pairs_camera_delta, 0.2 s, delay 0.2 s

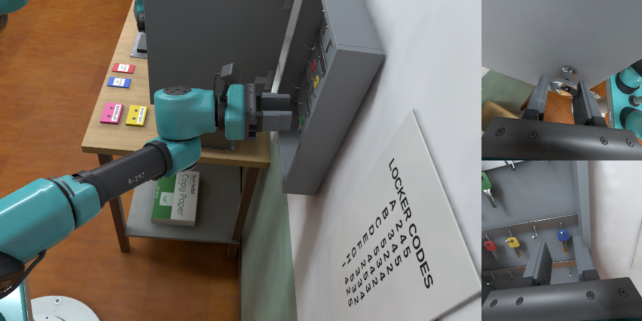R 77 -87 691, 100 1 1, 0 77 -63, 33. L -166 -255 860, 26 97 -3, -91 23 -34, 36. Camera 1048, 13 -62 -77

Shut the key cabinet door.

R: position x=-14 y=-1 z=-1 rotation rx=+0.0 ry=+0.0 rz=+0.1 | L: grip=-36
